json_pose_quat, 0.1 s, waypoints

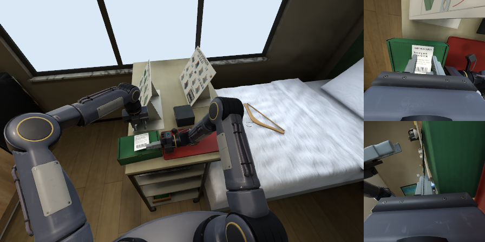R 495 57 90, 0 100 -5, -16 -5 -99, 0. L 584 87 142, 4 0 -100, 3 -100 0, 38. Base. Head -12 47. Camera 52 -17 728, 67 -14 -73, -21 -98 0
{"right": {"position": [0.495, 0.057, 0.090], "rotation": [0.688, -0.721, 0.056, 0.056], "gripper": 0.000}, "left": {"position": [0.584, 0.087, 0.142], "rotation": [0.000, 1.000, 0.017, 0.018], "gripper": 0.038}, "base": [0.000, 0.000, 0.000], "head": [-0.210, 0.820]}

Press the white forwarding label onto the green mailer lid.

{"right": {"position": [0.493, 0.055, 0.090], "rotation": [0.689, -0.721, 0.062, 0.051]}, "left": {"position": [0.583, 0.089, 0.088]}, "head": [-0.219, 0.821]}
